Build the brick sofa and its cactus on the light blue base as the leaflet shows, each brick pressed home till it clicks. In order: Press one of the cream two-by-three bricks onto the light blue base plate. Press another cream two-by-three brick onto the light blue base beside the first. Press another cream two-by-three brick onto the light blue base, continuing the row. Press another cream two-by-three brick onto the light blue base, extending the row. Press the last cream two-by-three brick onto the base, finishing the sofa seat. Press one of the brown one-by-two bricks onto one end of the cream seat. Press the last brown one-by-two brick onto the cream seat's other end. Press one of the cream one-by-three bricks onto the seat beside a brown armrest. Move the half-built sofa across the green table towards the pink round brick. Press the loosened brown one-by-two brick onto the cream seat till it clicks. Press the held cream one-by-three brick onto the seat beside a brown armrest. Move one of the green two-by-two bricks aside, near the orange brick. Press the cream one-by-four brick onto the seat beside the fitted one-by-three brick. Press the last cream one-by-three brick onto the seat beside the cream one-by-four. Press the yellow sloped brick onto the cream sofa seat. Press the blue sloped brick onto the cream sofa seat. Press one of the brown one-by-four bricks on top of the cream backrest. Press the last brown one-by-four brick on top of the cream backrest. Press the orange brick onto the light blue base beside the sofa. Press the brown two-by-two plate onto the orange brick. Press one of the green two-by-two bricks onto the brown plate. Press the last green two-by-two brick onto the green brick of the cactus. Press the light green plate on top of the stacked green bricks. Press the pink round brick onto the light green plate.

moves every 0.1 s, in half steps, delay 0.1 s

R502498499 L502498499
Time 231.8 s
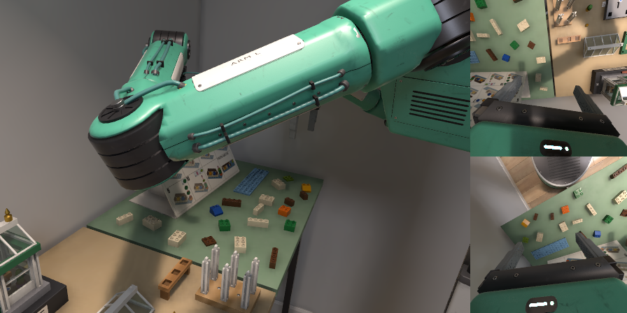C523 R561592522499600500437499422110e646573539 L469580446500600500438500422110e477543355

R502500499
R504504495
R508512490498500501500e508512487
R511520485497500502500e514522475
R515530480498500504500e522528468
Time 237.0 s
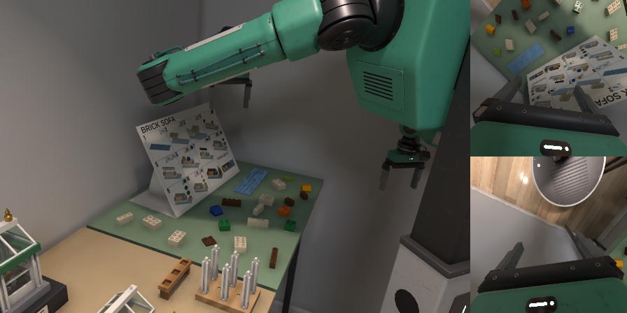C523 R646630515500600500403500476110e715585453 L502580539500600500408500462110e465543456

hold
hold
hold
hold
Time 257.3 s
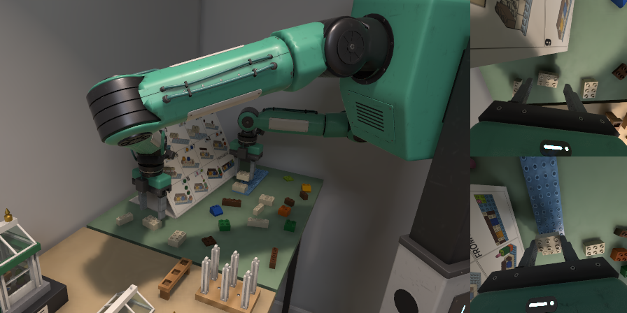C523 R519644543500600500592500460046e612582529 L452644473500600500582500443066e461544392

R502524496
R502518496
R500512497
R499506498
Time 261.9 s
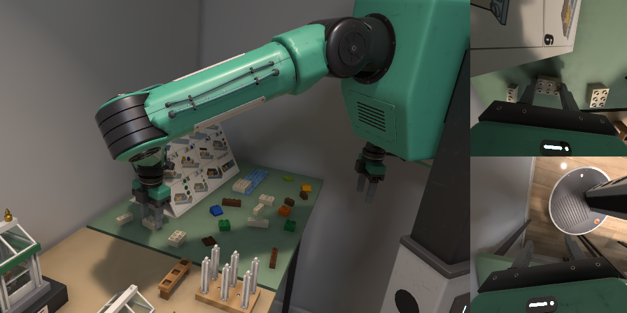C523 R616636508500600500504500400065e706606497 L451653472500600499582500443047e464552393

L503496498
L503478498
L509458499500506500500
L539446504500530500500
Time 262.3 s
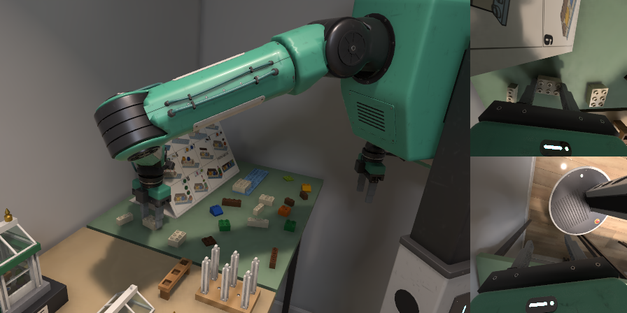C523 R616636508500600500504500400065e706606497 L452652472500600499582500443047e463550393

L576446511499556498500
L602466527499582498500
L611486547500598500500
R502500499 L602498573502602499500
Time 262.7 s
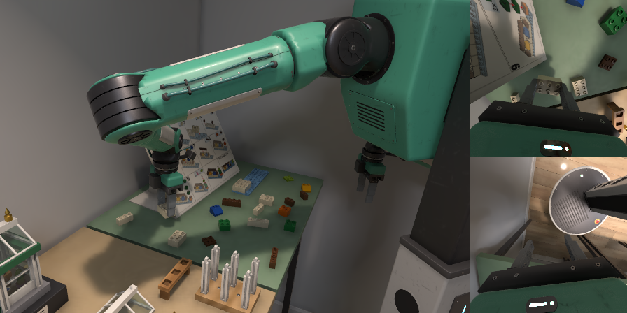C523 R616636508500600500504500400065e706606497 L464642475500600499555499417047e461545393

L587498593502600499500
L582498604499600498500
L578496604500598500500
L576496606502598499500
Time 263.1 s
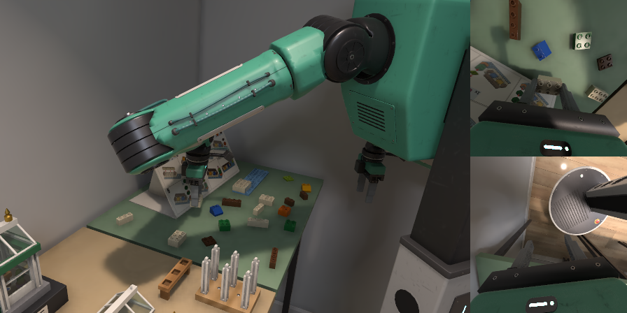C523 R616636508500600500504500400065e705606497 L484642494500600499484499401047e466565406

L577496607503600500500
L579498606503600500500
L579498606500600500500e525528624
L578498604500600500500
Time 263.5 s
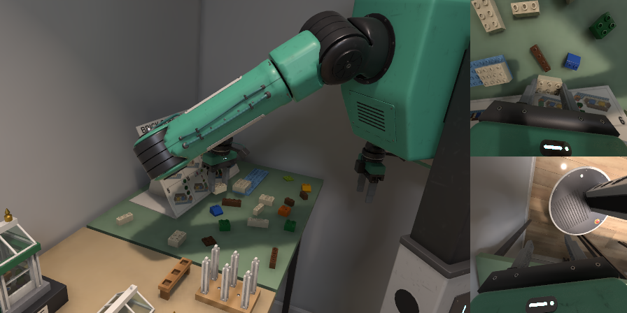C523 R616636508500600500504500400065e705606497 L500642516500600500423500436047e471577429

L576496606502600499500
L574498599502594499500
L567500592503588500500
L552504571503568500500
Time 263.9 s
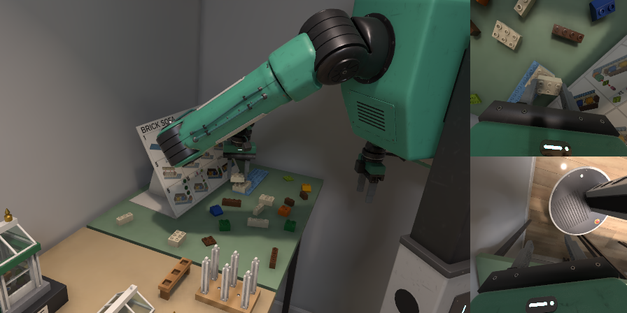C523 R616636508500600500504500400065e706606497 L515642539500600499400500503047e477580455

L535504546503546500500
L518502522500524500500
L506500505
hold
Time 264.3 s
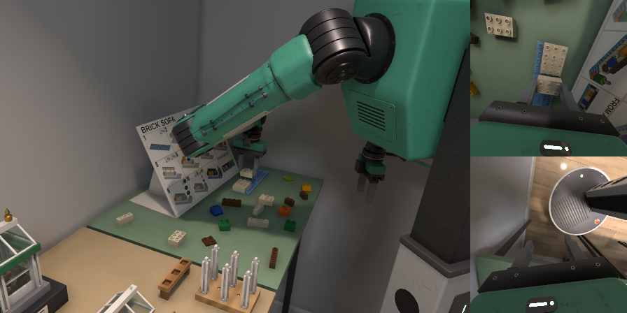C523 R617636508500600500504500400065e706606497 L523643550500600500408500539047e483579467

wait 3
L500498497
hold
hold
L500498497
hold
L502500499
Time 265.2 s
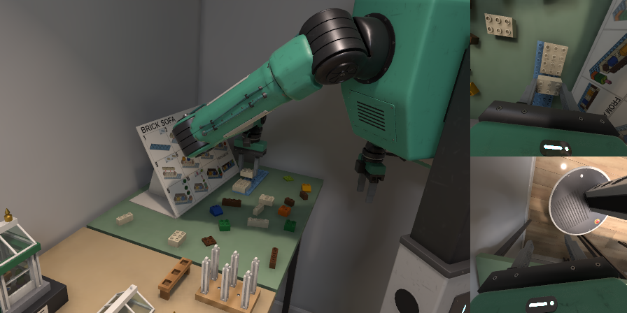C523 R617636508500600500504500400065e706606497 L523643550500600499408500539047e483579467

L503510500
L504522502501502502500
L503528500
L502524496
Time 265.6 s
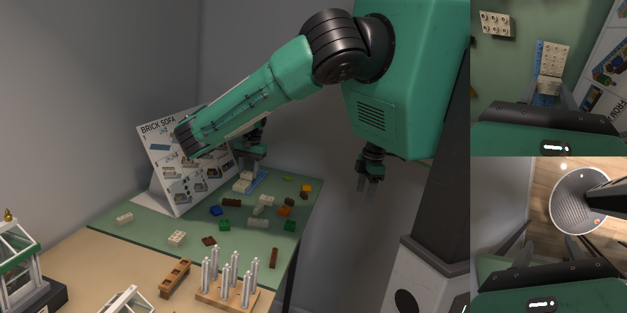C523 R617636508500600500504500400065e706606497 L524647550499600500408500540047e484580467

L499518496
L498514497
L498506497
L498500497
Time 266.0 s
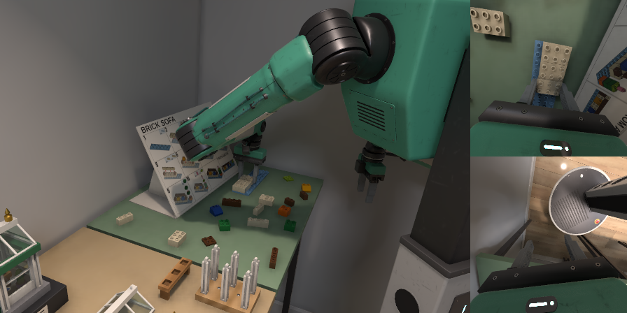C523 R617636508500600500504500400065e706606497 L523651550499600500408499540047e485581467

L502500496
L507502495
hold
hold
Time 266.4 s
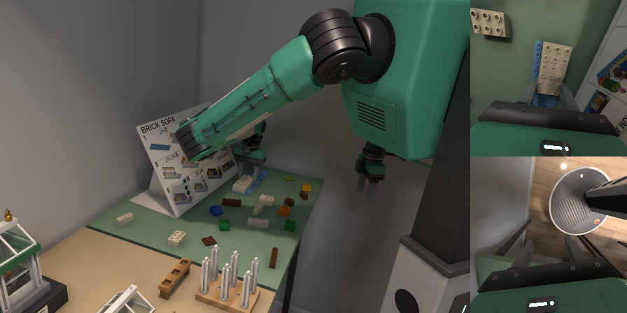C523 R617636508500600500504500400065e706606497 L524651550499600500408499540047e485582467

hold
L502500496
hold
L498500497
L494500499
hold
L499502498
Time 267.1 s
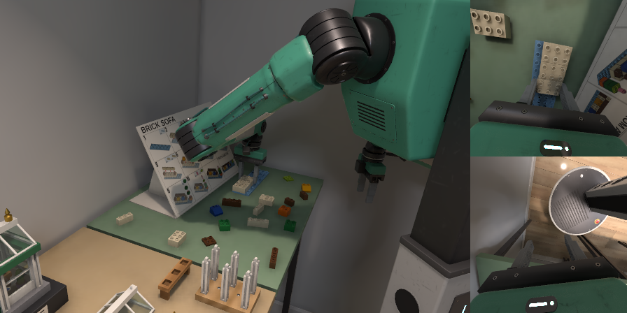C523 R617636508500600500504500400065e706606497 L523651549499600500408499540047e485582466

hold
hold
L502496499
L500492497
L500496497
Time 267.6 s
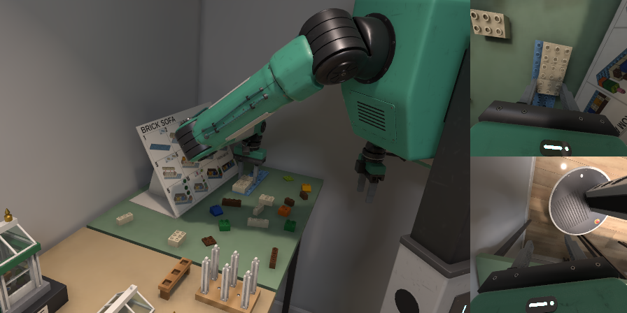C523 R617636508500600500504500400065e706606497 L523650549499600500408499540047e485582466

L500502497
L499504498
hold
L502500496
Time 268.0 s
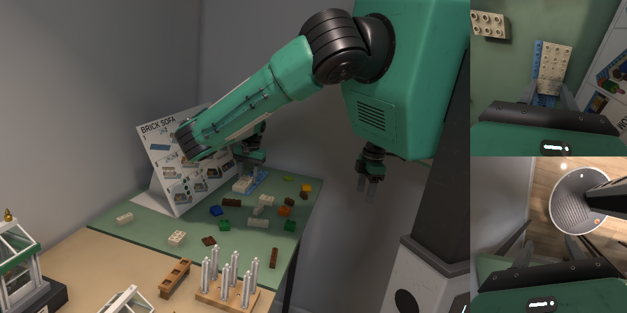C523 R617636508500600500504500400065e706606497 L523651549499600500408499540047e485582466

L507502495
hold
hold
hold
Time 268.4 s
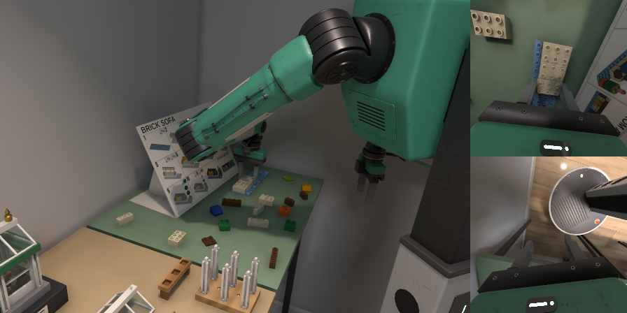C523 R617636508500600500504500400065e706606497 L524651549499600500408499540047e485582466

L502500496
hold
L498500497
L496500498
hold
L499502498
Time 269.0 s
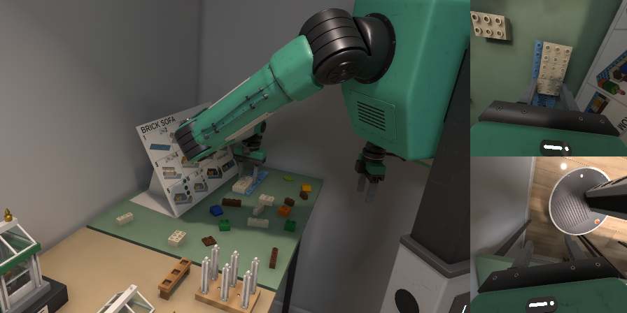C523 R617636508500600500504500400065e706606497 L523651549499600500408499540047e484582466

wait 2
L502496499
L502492499
L500496497
L499502496
L499504498
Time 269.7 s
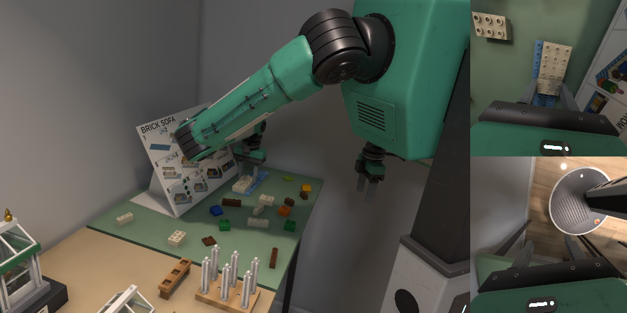C523 R617636508500600500504500400065e706606497 L523650549499600500408499540047e484582466

hold
L502500499
L505500497
L507502495
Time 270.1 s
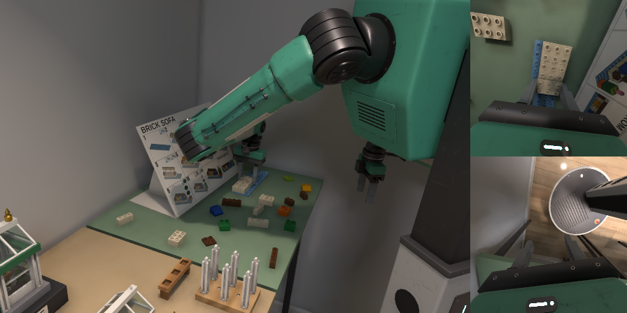C523 R617636508500600500504500400065e706606497 L523651549499600500408499540047e484582466

hold
hold
hold
L500496497
L499492498
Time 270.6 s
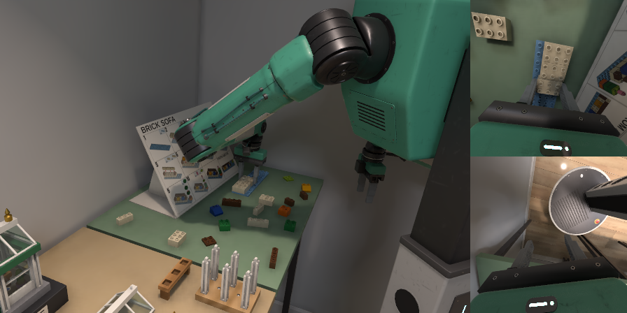C523 R617636508500600500504500400065e706606497 L524651548499600500408499540047e484582465

L497496500
L499502498502500499500
L499504498
hold
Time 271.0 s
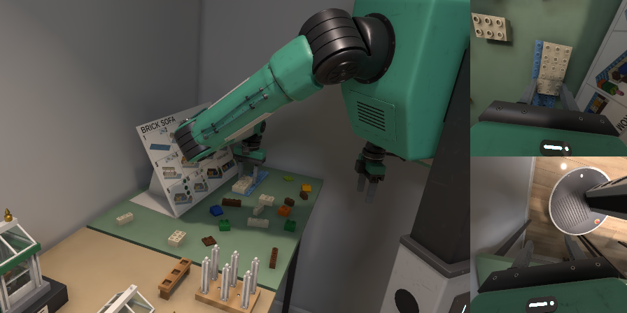C523 R617636508500600500504500400065e706606497 L523651548500600500408500540047e484582465

L500500497
L504502495
hold
hold
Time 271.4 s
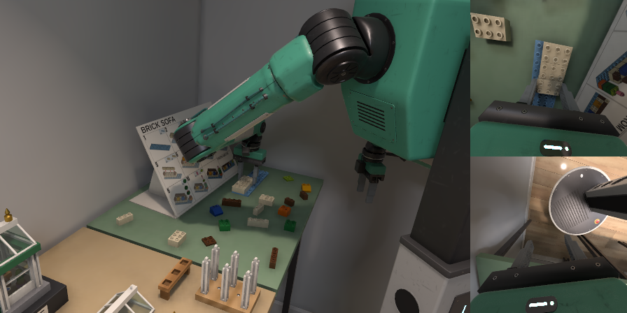C523 R617636508500600500504500400065e706606497 L523651548499600501408499540047e484582465

hold
L503496498
L502492499
L499496498
L498502497
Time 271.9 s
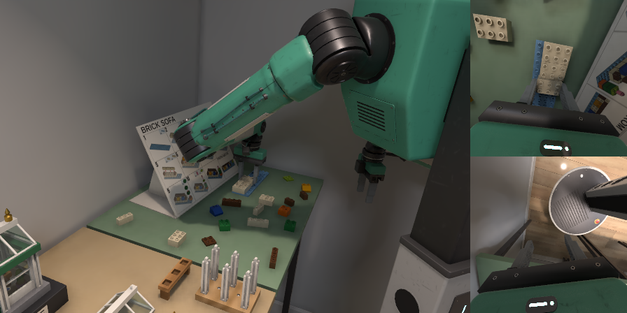C523 R617636508500600500504500400065e706606497 L523650548500600500408500540047e484582465

L498504497
hold
L502500499
L505502497
L507502495
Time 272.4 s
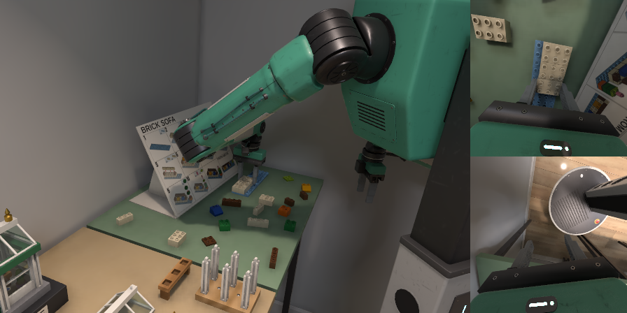C523 R617636508500600500504500400065e706606497 L523651548500600500408500540047e484582465

hold
hold
hold
L500496497e496494505
L499492498
